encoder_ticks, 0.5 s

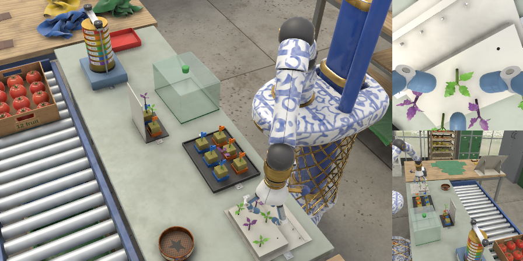R joints -41 42 9 94 -9 44 24, 405 370 72, 1 0 -100, 86 51 1, 48, tips 0 -32 133, 28 16 132, -27 16 133. Torso joints 545. Base. Camera 909 907 1105, -32 -64 -70, -90 44 0
1586,2531,2151,3115,1944,2551,2316,48,0,-32,133,28,16,132,-27,16,133,545,0,0,2048

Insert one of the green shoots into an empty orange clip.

1579,2587,2141,3116,1936,2495,2322,31,0,-22,133,19,11,132,-19,11,133,545,0,0,2048
